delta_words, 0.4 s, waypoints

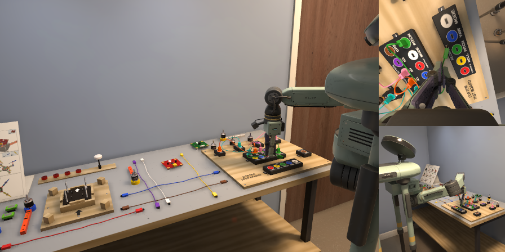R 327 470 1015, 0 100 0, -5 0 -100, 0. Base. Camera 539, -1 31 95, 100 5 0

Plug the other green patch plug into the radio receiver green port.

R left 60 near 30 cw 35 close 1 B500500500
